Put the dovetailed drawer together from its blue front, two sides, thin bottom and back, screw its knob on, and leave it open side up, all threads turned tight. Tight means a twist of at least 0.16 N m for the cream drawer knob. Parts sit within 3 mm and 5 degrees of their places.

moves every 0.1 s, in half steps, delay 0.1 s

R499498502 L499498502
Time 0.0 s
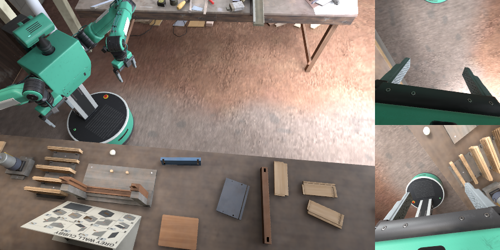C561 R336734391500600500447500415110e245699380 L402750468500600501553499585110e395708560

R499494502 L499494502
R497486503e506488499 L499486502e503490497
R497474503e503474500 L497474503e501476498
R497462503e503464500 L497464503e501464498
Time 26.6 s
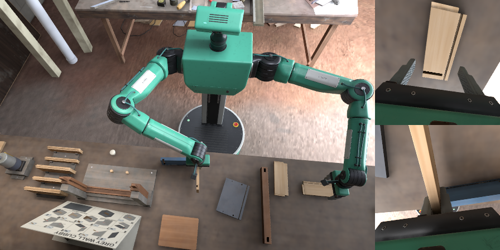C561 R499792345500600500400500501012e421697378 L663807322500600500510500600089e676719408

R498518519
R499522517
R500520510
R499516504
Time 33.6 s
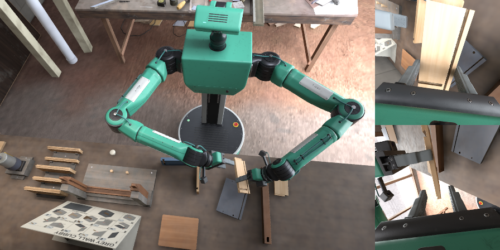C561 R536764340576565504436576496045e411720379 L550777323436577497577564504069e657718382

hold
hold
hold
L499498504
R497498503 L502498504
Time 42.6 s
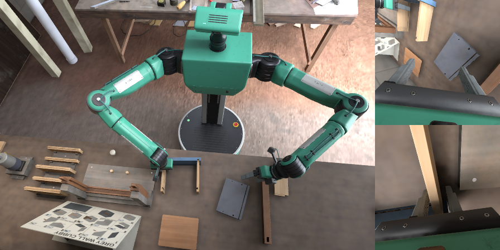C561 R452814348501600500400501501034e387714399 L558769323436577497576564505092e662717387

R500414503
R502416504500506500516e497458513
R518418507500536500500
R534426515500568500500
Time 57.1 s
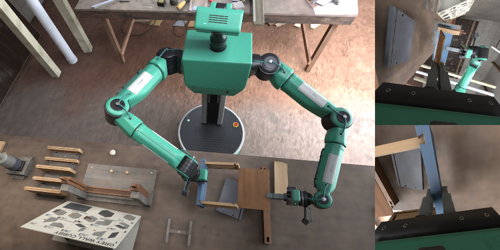C561 R504777323527596497405527512018e415702379 L575773305404524512476403503003e658741385

L497496503
hold
L495496503
L485500506
L471504507
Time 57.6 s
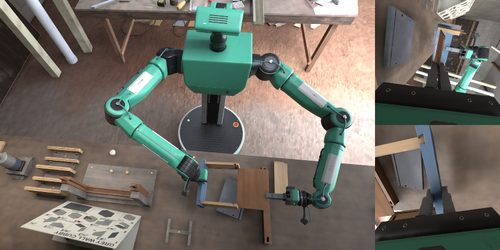C561 R504777323527596497405527512018e415702379 L574773306404524512476403503003e658741385

L451510509
L437512511
L430514513e476508478
L430514513
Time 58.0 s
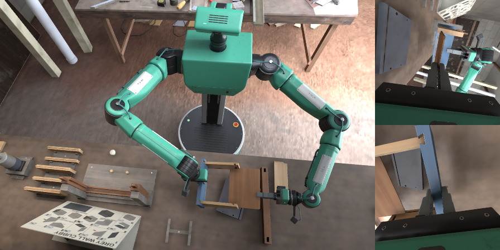C561 R504777323527596497405527512018e415702379 L564776307404524512476403503003e656743383

L430514513
L433516512
L433514512
L434514511
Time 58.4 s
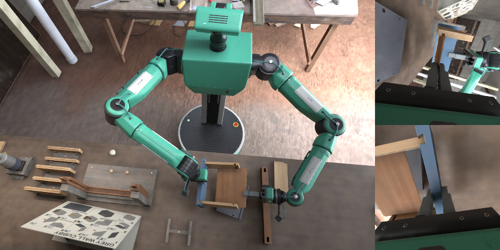C561 R504777323527596497405527512018e415702379 L549780309404524512476403503003e651745379

L447510511
L462506508
L475504505
L479502506
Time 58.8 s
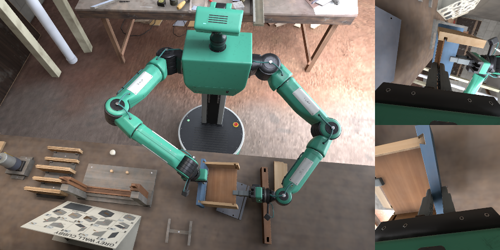C561 R504777323527596497405528512018e415702379 L539782310404524512476403503003e647747376

L483502505
L486500504
hold
L493498505
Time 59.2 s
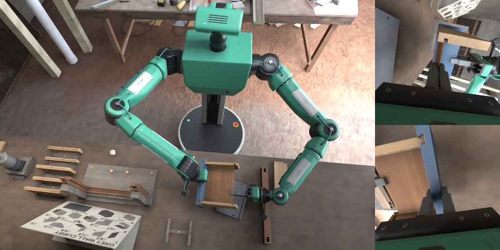C561 R503777323526596497404527512018e415702379 L536783311404524512476403503003e645748375

hold
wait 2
L495498503500500500517
hold
hold
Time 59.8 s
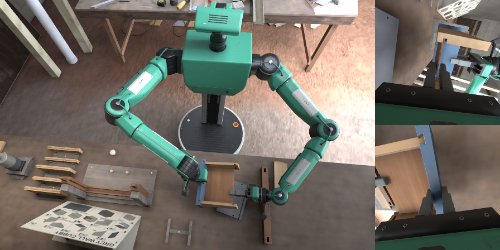C561 R504777323527596497404527512018e415702379 L536783311404524512476403503018e645748375

L500498503
L520492501
L552484496
L580480493498500496500e530474517
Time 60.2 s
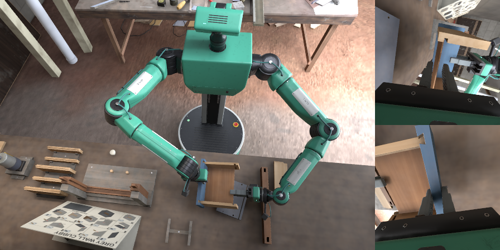C561 R503777323527596497405527512018e415702379 L539782311404524512476403503020e646748376

L592482495498500490500
L602498501496500476540
L609526515493500458540
L612542527492500444540
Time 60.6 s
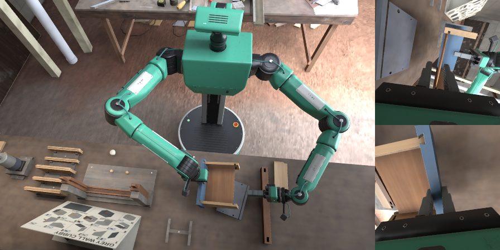C561 R504777323527596497405527512018e415702379 L559781310408536511464407504034e654741381

L612546537491500436540
L608540542492502431526
L600530543492502431500
L597522543490502430500
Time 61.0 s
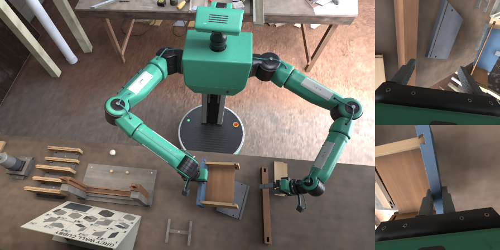C561 R504777323527596497405527512018e415702379 L583791317434575508426434510089e664729390

Re501504498 L591514543490502430500e516454521
L587512542490502430500
L581518540492502431500
L560540531494500444500
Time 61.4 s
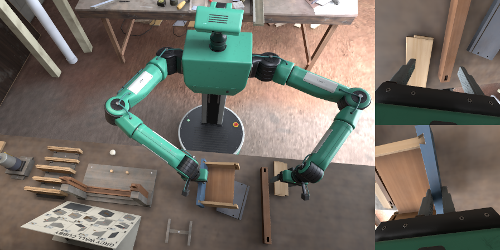C561 R504777323527596497405527512018e415702379 L603795326479598502403479514089e669720397

L529566516497500466500
L508564506
L500532503
L499506504498500499500
